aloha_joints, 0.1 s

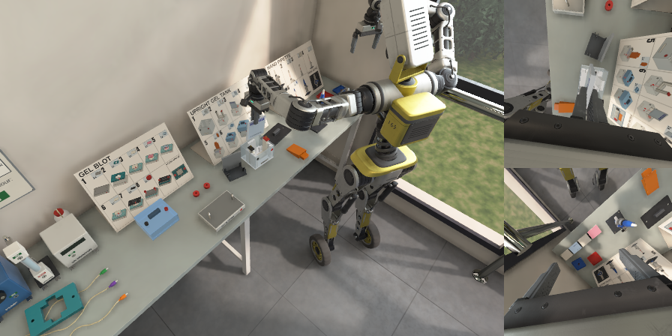R joints 126 24 -96 92 -56 98 -112, 398 -69 436, 0 0 -100, 0 100 0, 110. L joints 53 120 -55 111 102 -86 -75, 232 545 293, -2 8 -100, 95 32 1, 7. Torso joints 477. Base. Camera -739 905 1163, 62 -22 -75, -34 -94 0
[0.917, 2.088, -0.961, 1.935, 1.780, -1.499, -1.312, 0.06, 2.208, 0.420, -1.683, 1.602, -0.986, 1.705, -1.952, 1.00, 0.477, 0.000, 0.000, 0.000]

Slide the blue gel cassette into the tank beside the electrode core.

[0.888, 2.055, -0.920, 2.031, 1.759, -1.500, -1.136, 0.00, 2.208, 0.420, -1.683, 1.603, -0.985, 1.705, -1.951, 1.00, 0.477, 0.000, 0.000, 0.000]
